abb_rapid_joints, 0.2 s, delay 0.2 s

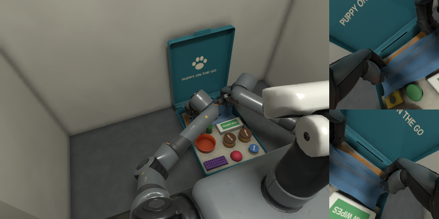R joints 17 42 -26 103 29 -73 36, 583 -271 95, -14 0 -99, 99 -3 -14, 2, tips 17 41 122, 25 61 124, 6 59 124, -14 43 56. L joints 44 6 -57 78 14 -81 65, 577 -94 88, -14 0 -99, -99 2 14, 3, tips 17 -41 121, 25 -62 125, 6 -59 123, -14 -43 56. Torso joints 703. Base. Camera -11 202 930, 63 -15 -76, -34 -94 -9
T_ROB_R: MoveAbsJ [16.6,42.4,-25.7,103.3,28.8,-73.3,36.0], vmax, fine, tool0;
T_ROB_R: g_MoveTo 2.4;
T_ROB_R: Set_thumb [17.5,41.0,121.8];
T_ROB_R: Set_index [24.7,60.6,124.2];
T_ROB_R: Set_middle [5.6,59.1,124.1];
T_ROB_R: Set_ring [-13.6,42.8,56.4];
T_ROB_L: MoveAbsJ [44.2,6.4,-57.2,77.8,14.2,-81.2,65.3], vmax, fine, tool0;
T_ROB_L: g_MoveTo 2.5;
T_ROB_L: Set_thumb [17.5,-41.5,121.1];
T_ROB_L: Set_index [24.9,-61.9,124.6];
T_ROB_L: Set_middle [5.6,-59.2,123.4];
T_ROB_L: Set_ring [-13.6,-42.7,56.0];
Set_torso [703.1];
Set_base [0.0,0.0,0.0];

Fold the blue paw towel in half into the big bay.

T_ROB_R: MoveAbsJ [19.1,41.5,-26.3,99.8,30.3,-73.6,34.9], vmax, fine, tool0;
T_ROB_R: g_MoveTo 0.0;
T_ROB_R: Set_thumb [20.0,59.7,113.2];
T_ROB_R: Set_index [23.8,50.0,120.7];
T_ROB_R: Set_middle [5.6,47.2,118.2];
T_ROB_R: Set_ring [-13.4,42.4,56.6];
T_ROB_L: MoveAbsJ [45.9,5.3,-56.3,74.1,16.1,-80.1,63.9], vmax, fine, tool0;
T_ROB_L: g_MoveTo 0.0;
T_ROB_L: Set_thumb [19.9,-58.9,113.6];
T_ROB_L: Set_index [24.1,-48.8,120.1];
T_ROB_L: Set_middle [5.6,-49.6,119.5];
T_ROB_L: Set_ring [-13.5,-42.7,55.9];
